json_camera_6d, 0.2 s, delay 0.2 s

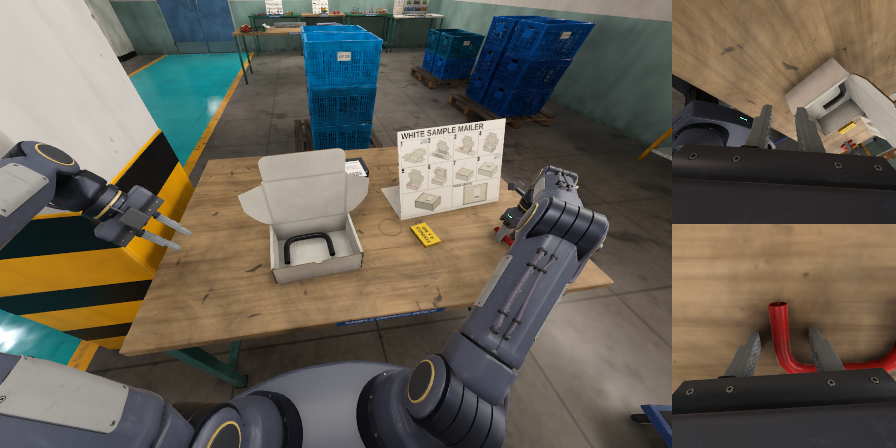R 573 42 753, -1 69 73, 97 -16 16, 55. L -355 33 506, 49 52 70, 46 -84 30, 27. Base. Camera 592, 0 -68 -73
{"right": {"position": [0.573, 0.042, 0.753], "rotation": [-0.224, -0.708, 0.670, 0.975, -0.158, 0.158], "gripper": 0.055}, "left": {"position": [-0.355, 0.033, 0.506], "rotation": [-0.743, -0.177, 0.645, 0.458, -0.838, 0.298], "gripper": 0.027}, "base": [0.000, 0.000, 0.000]}

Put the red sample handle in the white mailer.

{"right": {"position": [0.572, 0.041, 0.752], "rotation": [-0.224, -0.709, 0.669, 0.975, -0.159, 0.157], "gripper": 0.003}, "left": {"position": [-0.355, 0.033, 0.506], "rotation": [-0.743, -0.176, 0.646, 0.457, -0.838, 0.297], "gripper": 0.027}, "base": [0.000, 0.000, 0.000]}
